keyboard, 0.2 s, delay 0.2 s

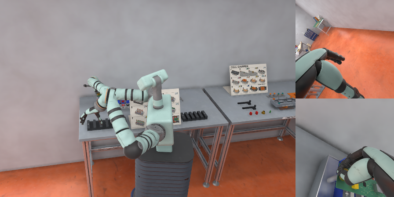R -404 1156 1942, 0 100 0, 19 0 98, 1, tips 19 38 100, 19 46 103, 6 58 106. L -267 832 1095, 0 100 -1, 100 0 -4, 81, tips 13 10 103, 18 -89 104, 3 -90 105. Base. Camera 1287, 2 52 85, 100 -4 0

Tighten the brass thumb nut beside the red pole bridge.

R> d1 r1 s1 z32 thumb -2 -8 1 index 0 3 0 middle 0 2 1 L> d1 s1
